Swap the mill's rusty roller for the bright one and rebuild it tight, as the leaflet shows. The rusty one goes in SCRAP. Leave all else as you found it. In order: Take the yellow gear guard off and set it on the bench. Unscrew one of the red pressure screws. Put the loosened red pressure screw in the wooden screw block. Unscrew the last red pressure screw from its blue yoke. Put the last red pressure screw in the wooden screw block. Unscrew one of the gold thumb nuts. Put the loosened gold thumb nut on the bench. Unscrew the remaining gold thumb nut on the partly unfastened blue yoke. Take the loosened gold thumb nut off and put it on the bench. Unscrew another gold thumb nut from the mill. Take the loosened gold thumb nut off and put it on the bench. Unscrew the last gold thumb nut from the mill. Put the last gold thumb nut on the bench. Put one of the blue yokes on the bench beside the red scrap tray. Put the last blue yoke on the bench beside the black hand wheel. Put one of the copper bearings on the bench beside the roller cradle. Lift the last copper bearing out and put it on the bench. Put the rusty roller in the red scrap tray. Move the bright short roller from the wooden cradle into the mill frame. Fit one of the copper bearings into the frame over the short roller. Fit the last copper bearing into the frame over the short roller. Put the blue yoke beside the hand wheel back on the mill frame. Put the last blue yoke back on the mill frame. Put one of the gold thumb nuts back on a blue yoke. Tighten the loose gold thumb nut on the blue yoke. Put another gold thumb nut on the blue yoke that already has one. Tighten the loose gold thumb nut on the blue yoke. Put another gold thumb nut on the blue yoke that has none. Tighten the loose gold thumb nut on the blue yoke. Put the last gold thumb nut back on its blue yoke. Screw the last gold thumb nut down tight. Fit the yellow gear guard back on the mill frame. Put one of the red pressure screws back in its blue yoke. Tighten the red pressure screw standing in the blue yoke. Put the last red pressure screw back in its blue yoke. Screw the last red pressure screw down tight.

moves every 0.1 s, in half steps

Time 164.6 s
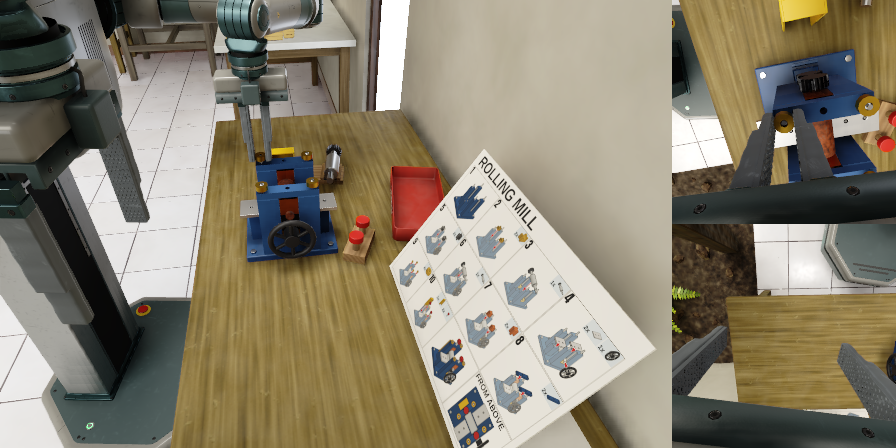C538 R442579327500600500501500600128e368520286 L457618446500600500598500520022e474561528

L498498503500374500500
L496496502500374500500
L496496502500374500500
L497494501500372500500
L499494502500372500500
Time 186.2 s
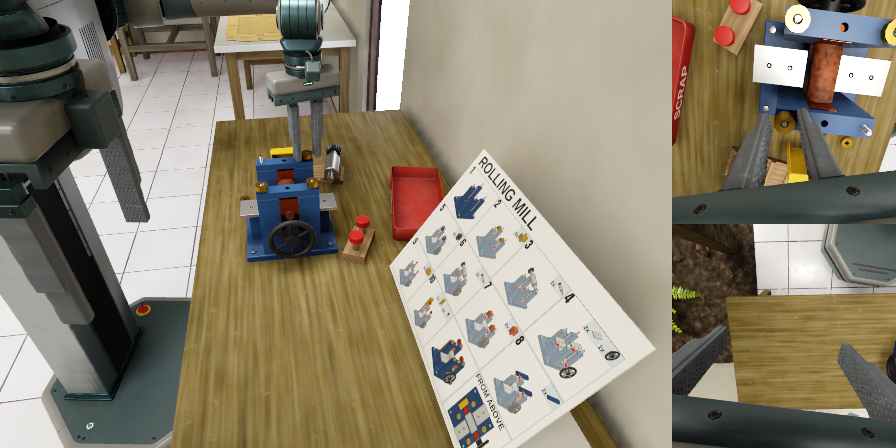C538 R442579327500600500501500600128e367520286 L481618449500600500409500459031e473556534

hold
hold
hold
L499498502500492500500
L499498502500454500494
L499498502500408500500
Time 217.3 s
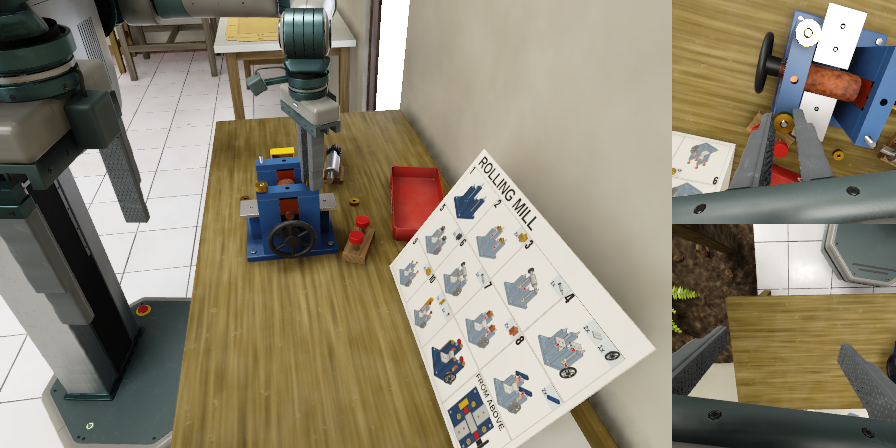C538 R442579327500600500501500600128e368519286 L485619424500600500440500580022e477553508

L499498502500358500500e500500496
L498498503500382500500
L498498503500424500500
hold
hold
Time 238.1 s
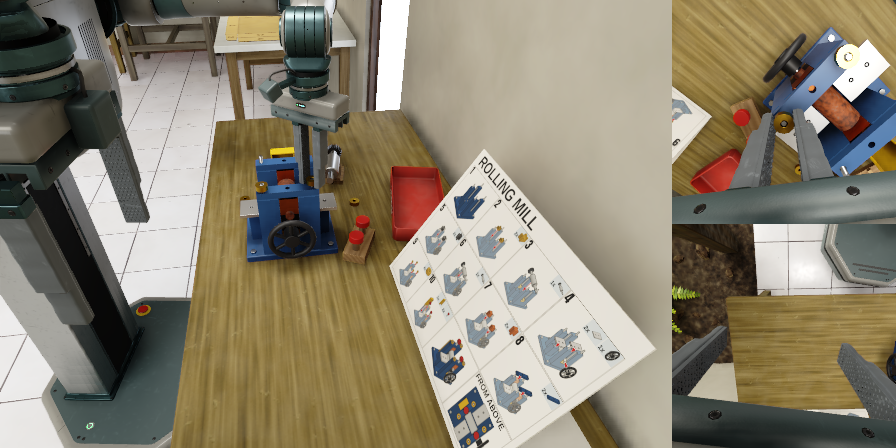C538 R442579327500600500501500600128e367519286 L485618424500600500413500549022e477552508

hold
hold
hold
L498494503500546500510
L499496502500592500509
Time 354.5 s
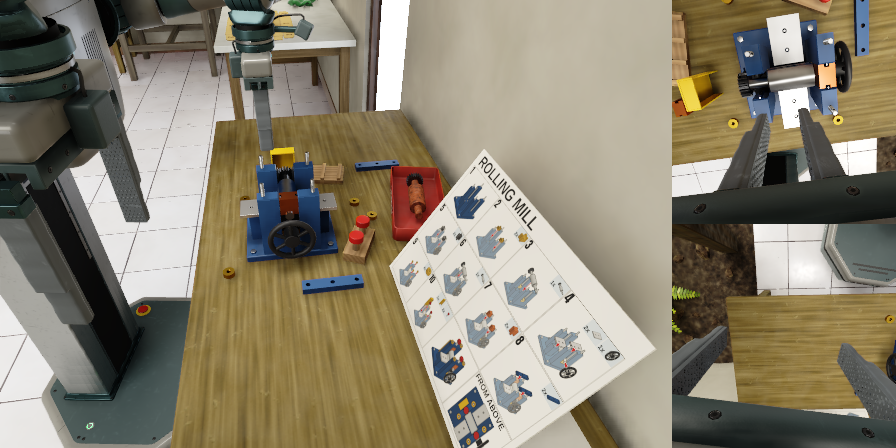C538 R442579327500600500501500600128e367520287 L463605438501600499515499401034e474543525

L444498641
L451514645
L460532646e452526641
L469548642
L477564637
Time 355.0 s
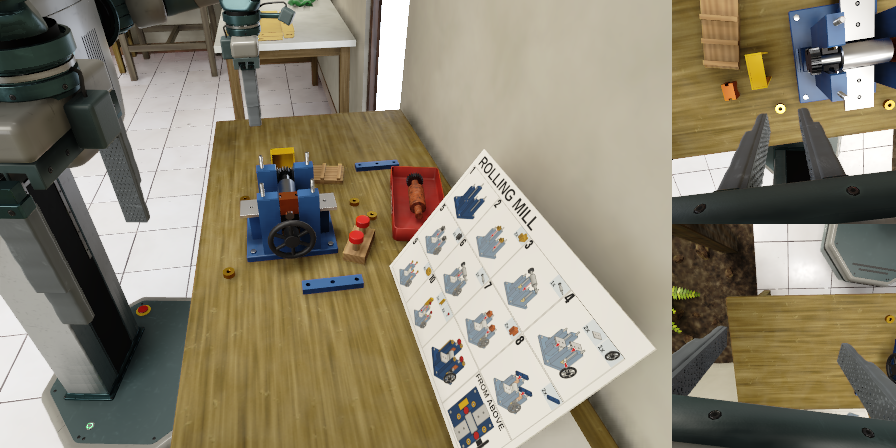C538 R442579327500600500501500600128e367520287 L453607469501600499515499401034e466546553

L485580627
L492594615
L497610597
L500622576
L501628551
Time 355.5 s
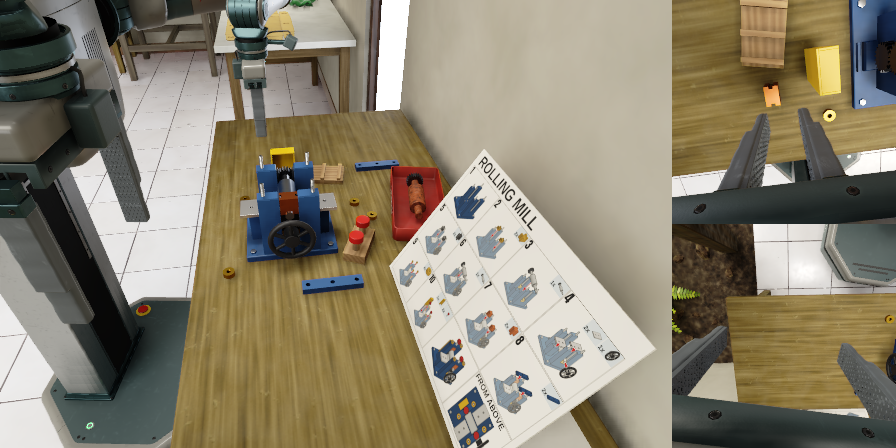C538 R442579327500600500501500600128e367520287 L451627491500600500515500401034e452561576

L498620531
L498598515
L497568505
L499538502
hold
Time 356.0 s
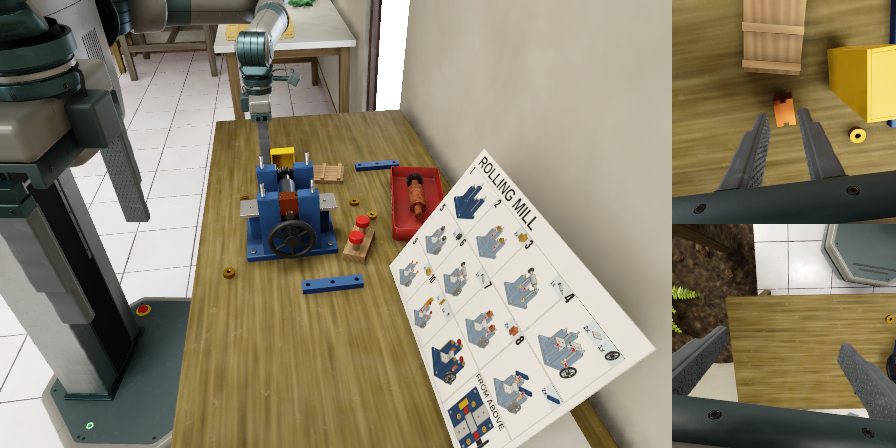C538 R442579327500600500501500600128e367520287 L451646495500600500515500401034e447574579

hold
hold
hold
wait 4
L498514499
L500530500e499514497
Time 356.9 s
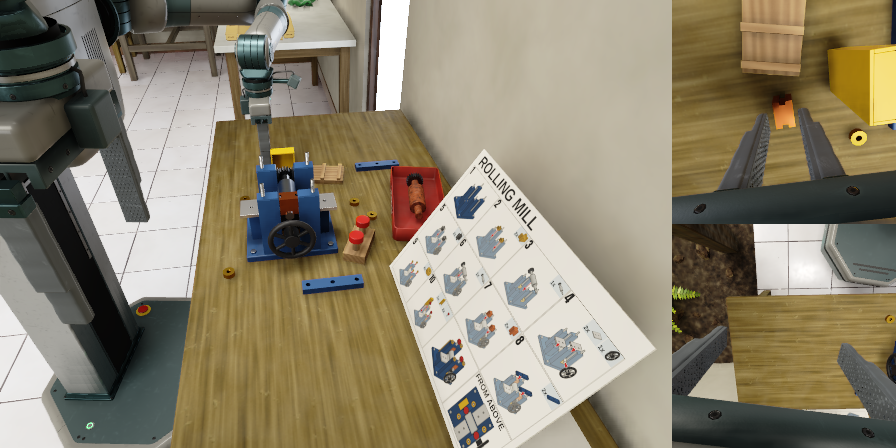C538 R442579327500600500501500600128e367520287 L451647495500600500515500401034e447575579

L497544501e498522496
L499544502
L496532502
L499516502
hold
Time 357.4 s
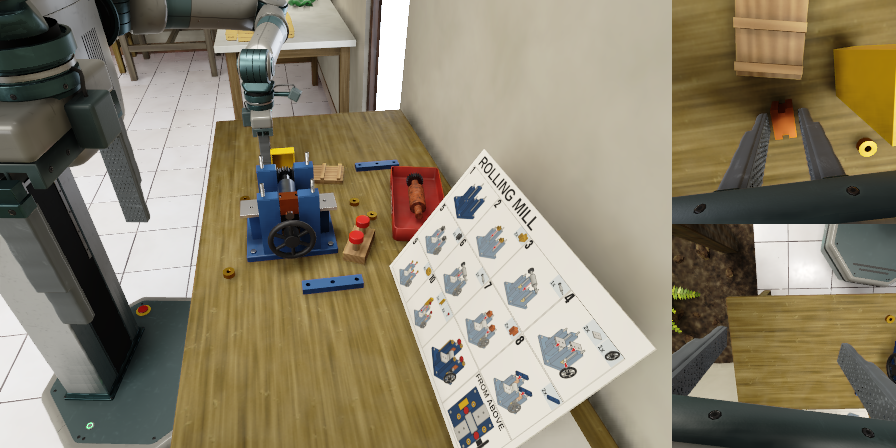C538 R442579327500600500501500600128e367520287 L451655495500600500515500401034e447578579

hold
L499500502500500500480
hold
hold
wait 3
L497478501
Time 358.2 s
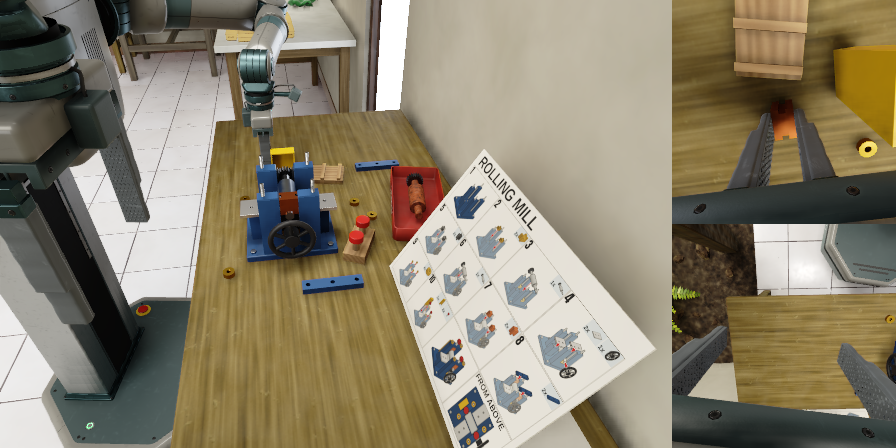C538 R442579327500600500501500600128e367520287 L451655495500600500515500401024e447579579

L497454501
L500418496
L502388492
L504366484
L508358474
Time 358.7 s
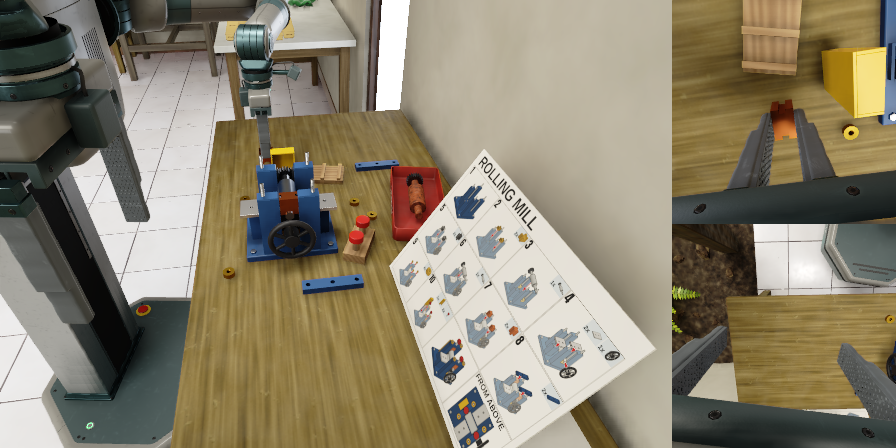C538 R442579327500600500501500600128e367520287 L452642494500600500515500401024e449569578

L513358461
L519364446e546406444
L527374425e554410425
L531390410e559420405
L538414390e563436386
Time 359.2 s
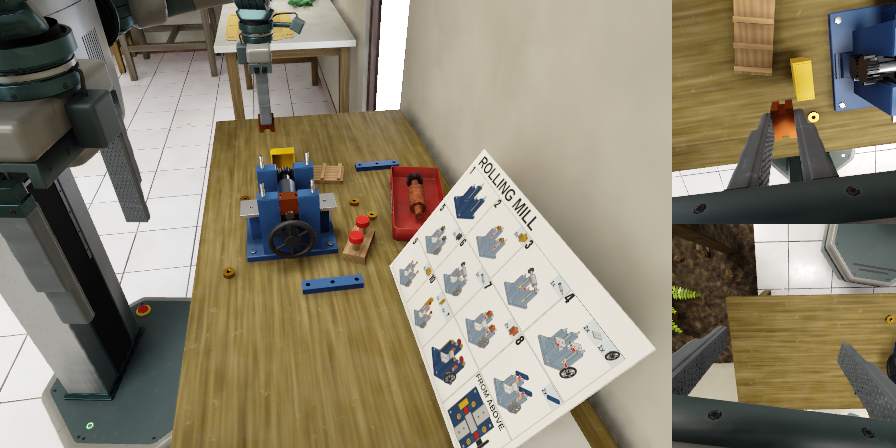C538 R442579327500600500501500600128e367520287 L456612482500600500515500401024e459551566

L543438377
L548470368
L548498368
L543528382
L535548403
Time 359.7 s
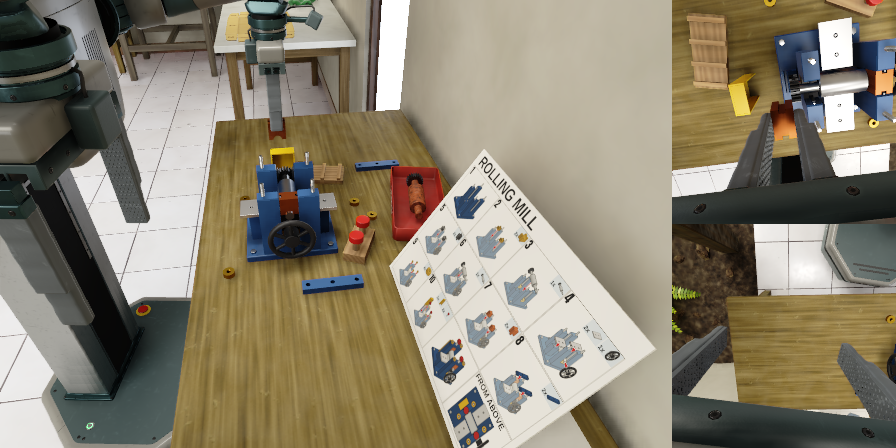C538 R442579327500600500501500600128e367520287 L466606456499600501515501401024e471546540

L522554437
L511552469
L503534490
L500518500
hold
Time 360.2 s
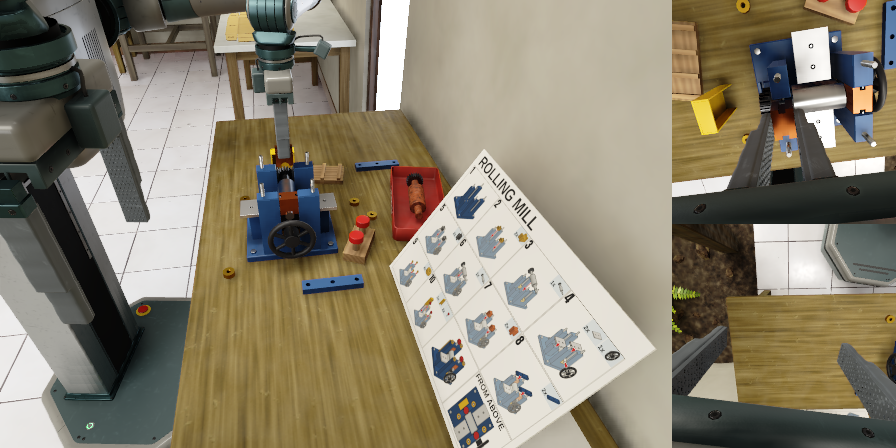C538 R442579327500600500501500600128e367520287 L469615447500600500515500401024e474552532

hold
hold
hold
hold
L498500503
L496502502
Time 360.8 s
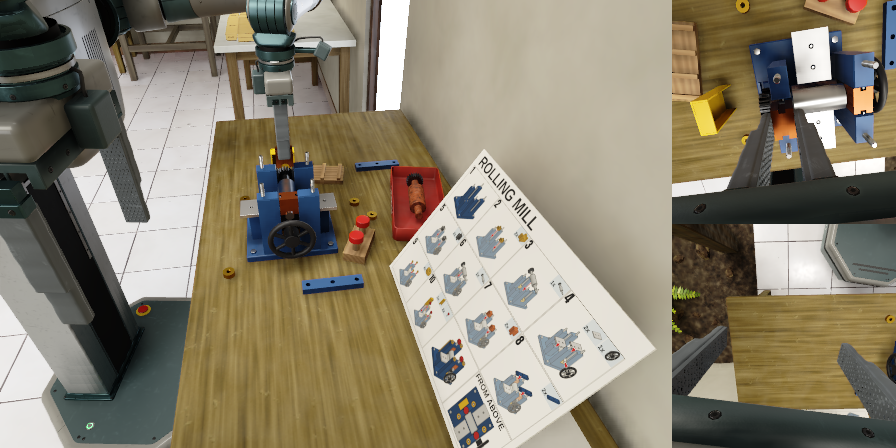C538 R442579327500600500501500600128e367520287 L469616447500600500515500401024e474552532

L496506502
L496510502
L499512502
L499512502
L499512502
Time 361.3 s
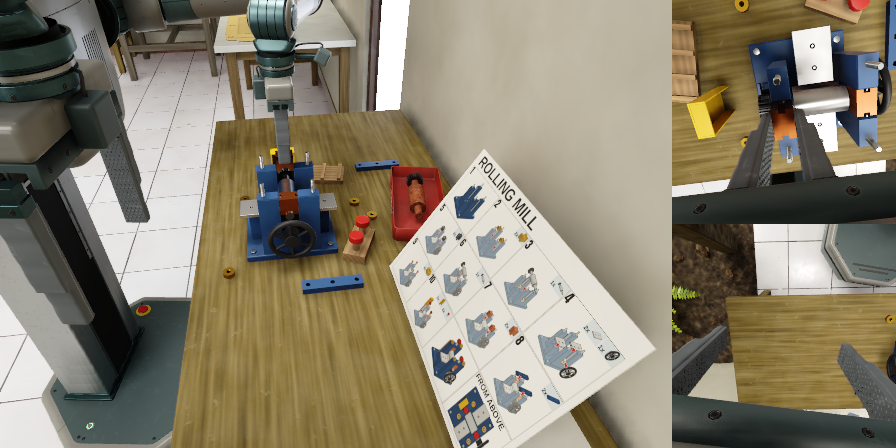C538 R442579327500600500501500600128e367520287 L469618447500600500515500401024e474554532

L496512502
L496512502
L497512501
L499512502
L499512502
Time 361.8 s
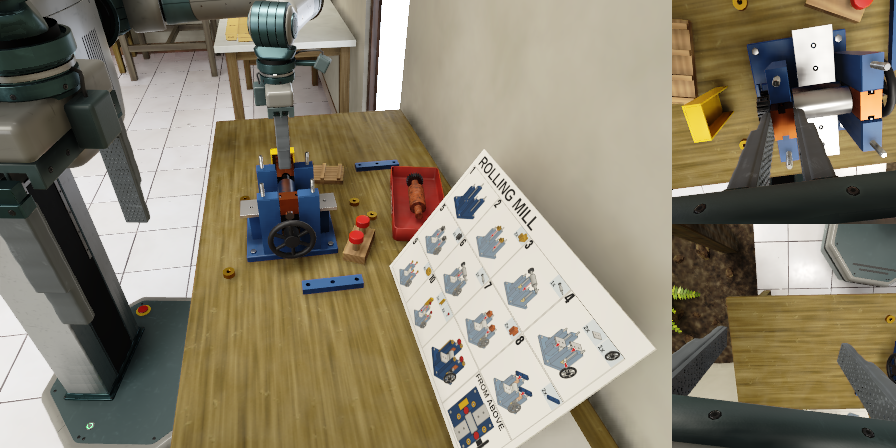C538 R442579327500600500501500600128e367520287 L469621447500600500515500401024e474556532

L498512503
L496512502
L496512502
L497514501
L499514502
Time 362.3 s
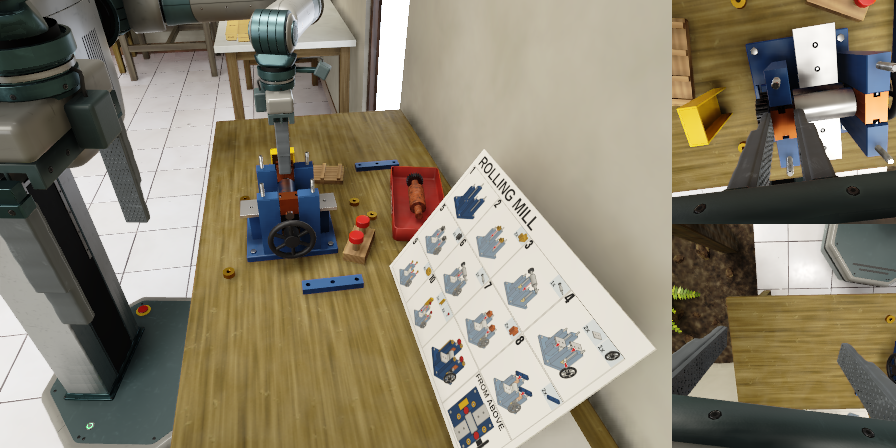C538 R442579327500600500501500600128e367520287 L469625447500600500515500401024e474558532

L499512502e500504500
L499512502
hold
L496504502
hold
hold
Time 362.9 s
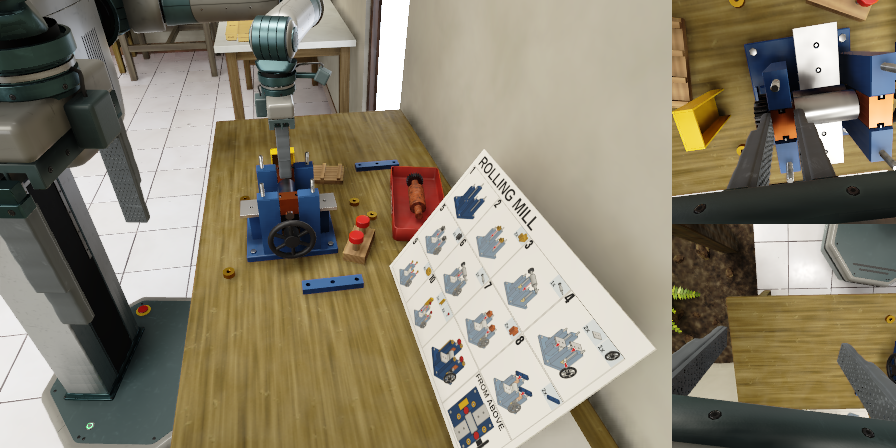C538 R442579327500600500501500600128e367520287 L469627447500600500515500401024e474559532

L499500502500500500510
hold
hold
hold
L496492502
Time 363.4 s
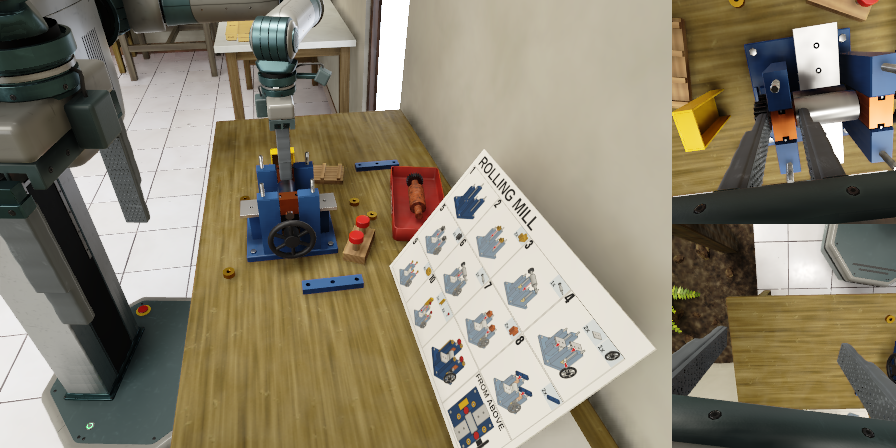C538 R442579327500600500501500600128e367520287 L469627447500600500515500401034e474559532

L496472502
L500444496
L510410478
L522392453
L539396421
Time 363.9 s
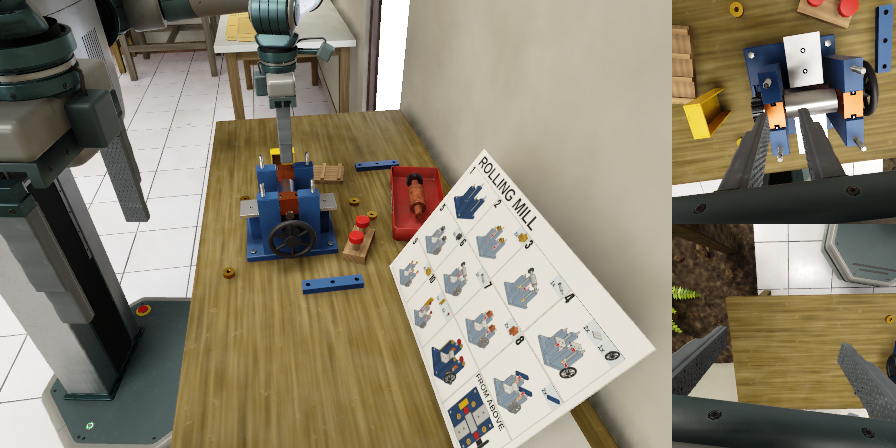C538 R442579327500600500501500600128e367520287 L471613443500600500515500401034e474552529

L552416394500498500503
L561448374e508464369
L566478365
L568516366
L564552373
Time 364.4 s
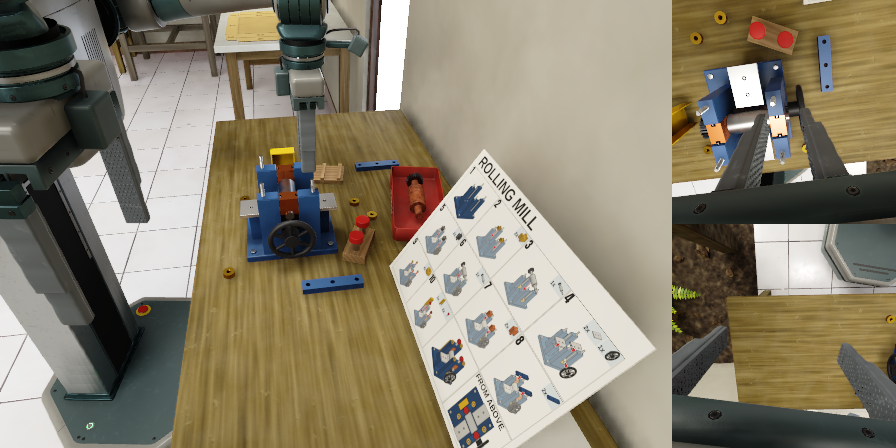C538 R442579327500600500501500600128e367519287 L484606417499600501516501401037e476545504

L557588389
L547614407
L536636429e489578418
L525648448
L517652466
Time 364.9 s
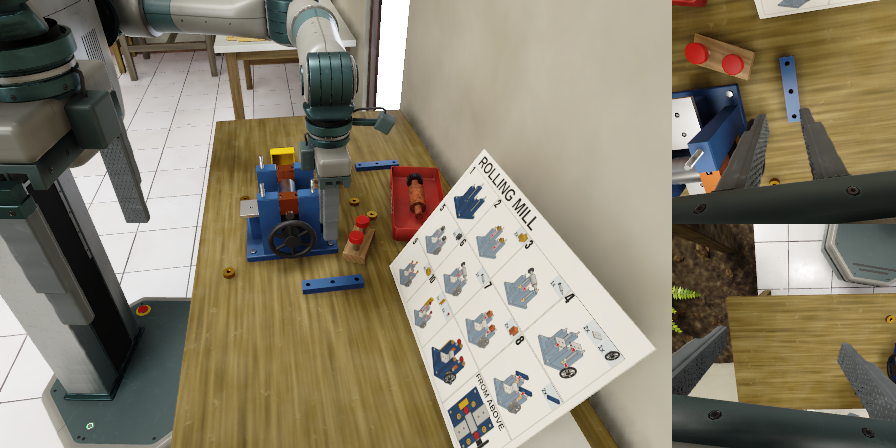C538 R442579327500600500501500600128e367519287 L493630400499600501516501401037e474558483

L511644481
L505620491
L501586498
L499548502
hold
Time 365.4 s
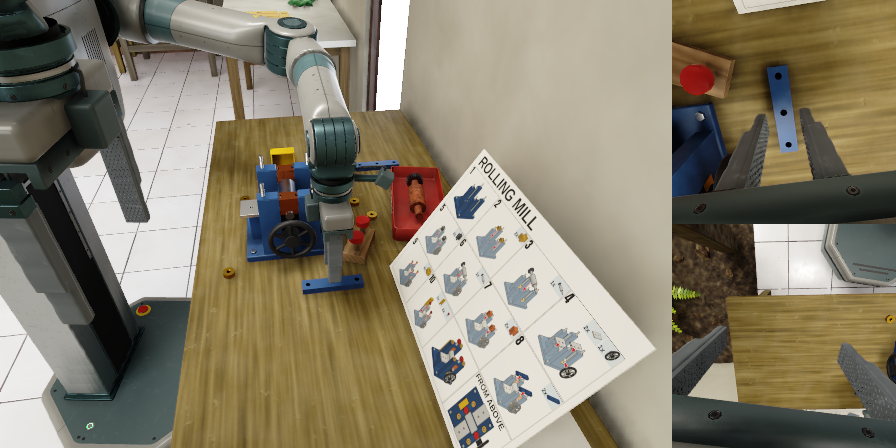C538 R442579327500600500501500600128e367519287 L494651398500600500516500401037e472572479

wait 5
L498498503
hold
hold
hold
L496516502
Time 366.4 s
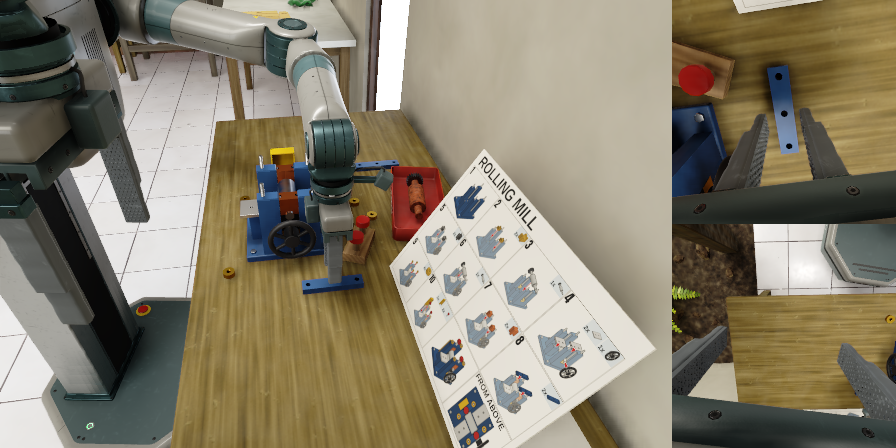C538 R442579327500600500501500600128e367519287 L494651398500600500516500401037e472573480

L497534501e494516494
L497548501
L499548502
L497534501
hold
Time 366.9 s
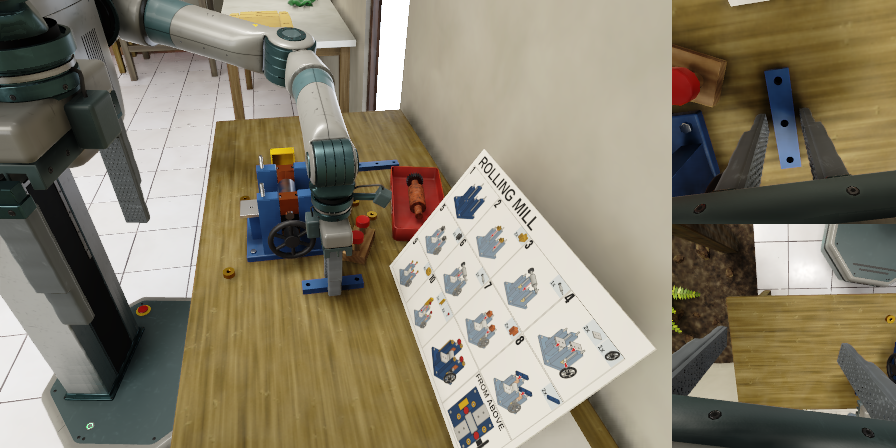C538 R442579327500600500501500600128e367519287 L494660398500600500516500401037e471577479

hold
hold
L498498503500500500477
hold
hold
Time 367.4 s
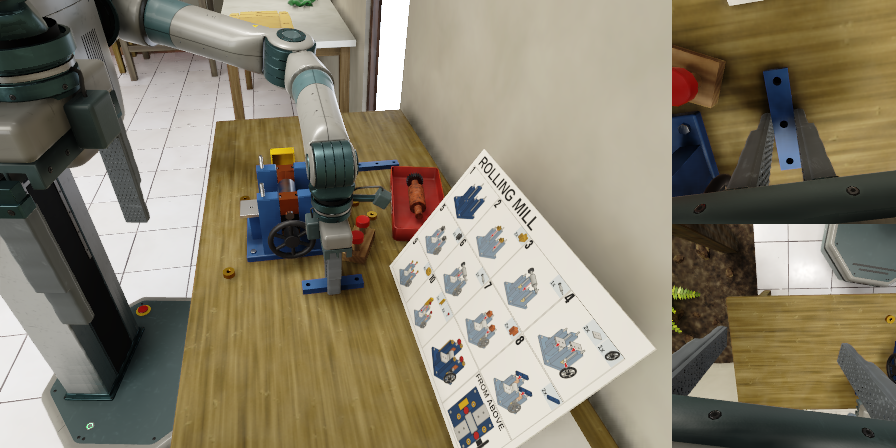C538 R442579327500600500501500600128e367519287 L494660398500600500516500401024e471577478

hold
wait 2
L496474502
L496448502
L490406501
L481374505e512428511
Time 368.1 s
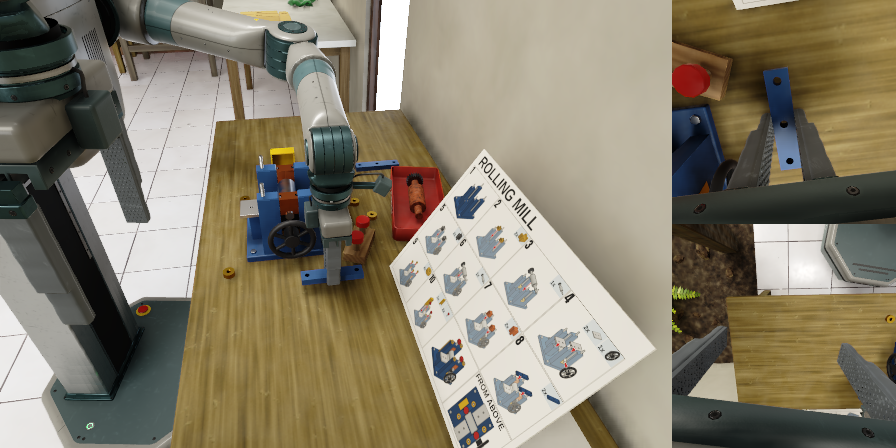C538 R442579327500600500501500600128e367519287 L494651398500600500516500401024e472574480

L466354511e513416521
L453346517e512408523
Re504502500 L441350526e511412534
L431356539e508416542
L426368561e508424558
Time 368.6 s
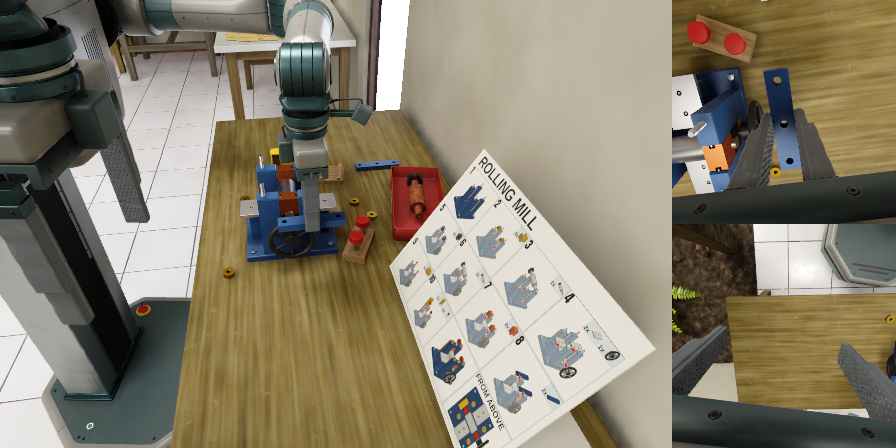C538 R442579327500600500501500600128e367519287 L484622402500600500516500401024e475556486

L424386581e507432576
L437420602
L452460611
L471500587
L485526554
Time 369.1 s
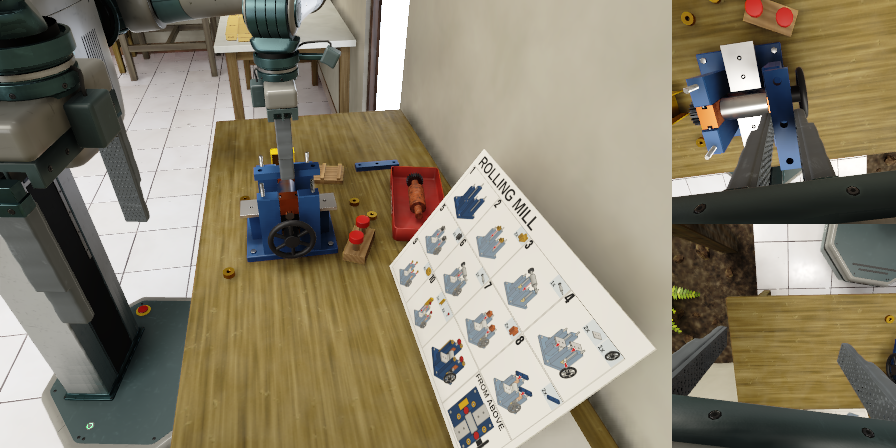C538 R442579327500600500501500600128e367520287 L473610421500600500516500401024e476547505

L493528521
hold
hold
hold
hold
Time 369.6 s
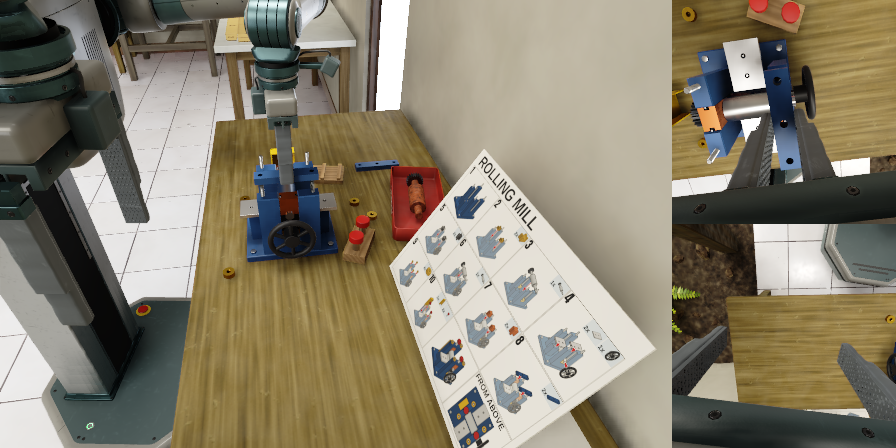C538 R442579327500600500501500600128e367520287 L473614422500600500516500401024e476550506

hold
L498498503
L499500502498502499500
L498502503
L498506503
L496510502500500500500
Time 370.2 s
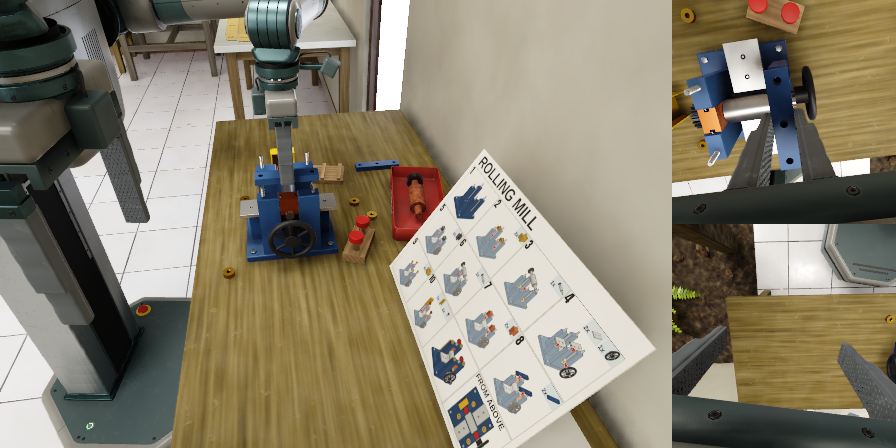C538 R442579327500600500501500600128e367520287 L473615422500600500515500401024e476550507

L497512501
L497512501
L499512502
L498512503
L498512503
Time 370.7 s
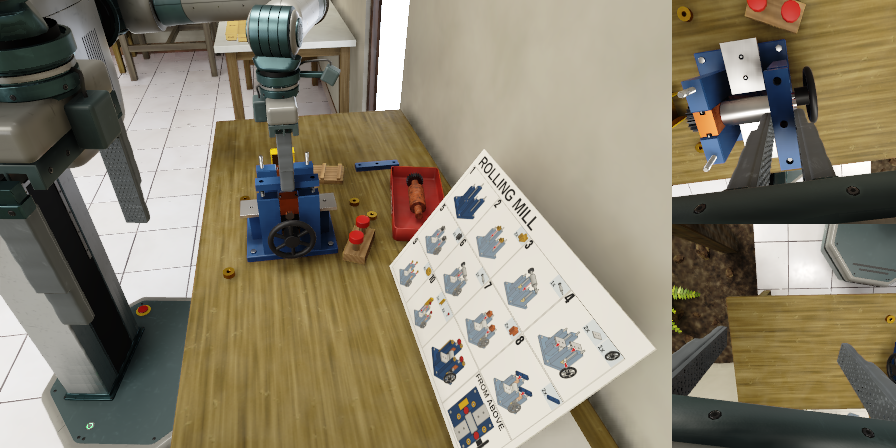C538 R442579327500600500501500600128e367520287 L473618422500600500515500401024e477552507

L496512502
L497512501
L497512501
L499512502
L498512503
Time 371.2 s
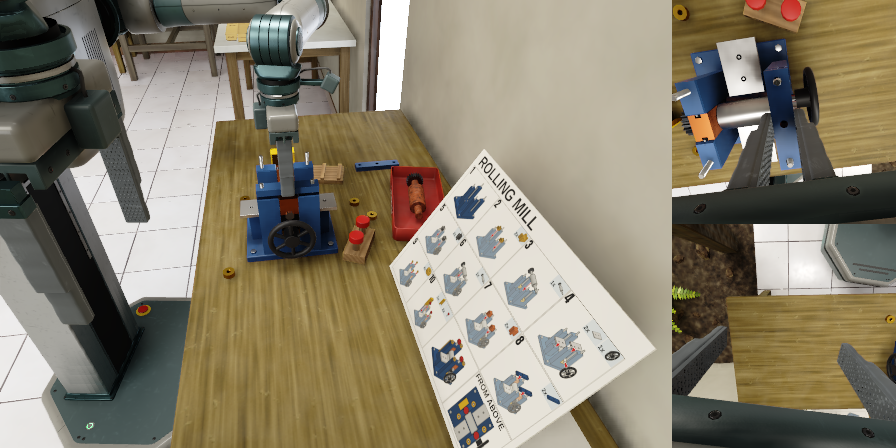C538 R442579327500600500501500600128e367520287 L473621422500600500515500401024e477555507

L498510503
hold
hold
L497500501500500500512
L497502501
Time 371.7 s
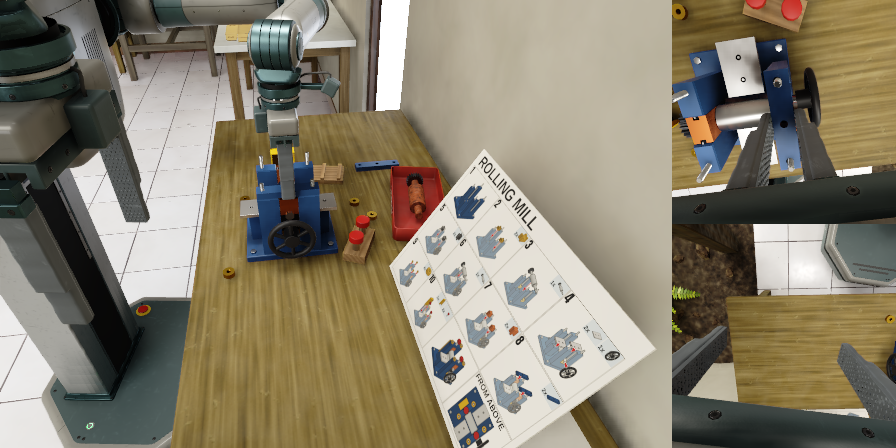C538 R442579327500600500501500600128e367520287 L473622422500600500515500401036e477555507

hold
L498486503
L498462503
L503436523498482499500
L511418550500456500500e495446548
